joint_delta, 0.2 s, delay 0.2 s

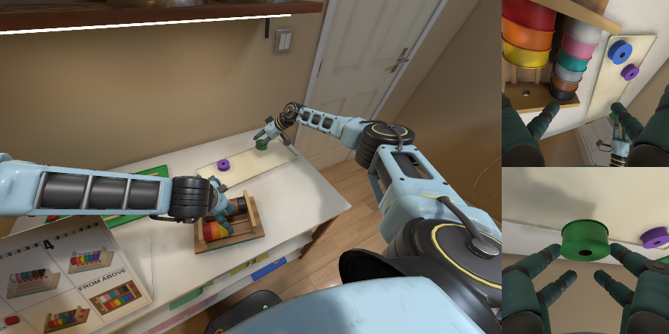R joints 79 50 -91 58 -66 46 57, 674 -331 873, 49 38 -79, -50 86 10, 52, tips 18 -34 131, 19 34 131, -19 19 129, -19 -19 129. L joints 113 12 -117 119 -115 54 127, 417 -64 917, 44 -27 -85, 89 21 39, 112, tips 19 92 116, 19 -95 112, -19 -42 131, -19 42 131. Torso joints 663. Base. Camera 126 -35 1362, 61 -28 -74, -41 -91 0

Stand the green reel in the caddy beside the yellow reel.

R508546536648615584621486t500504500i500495500m500509502r500491502 L447536529431454435601500t500500500i500500500m500500500r500500500 B500500500
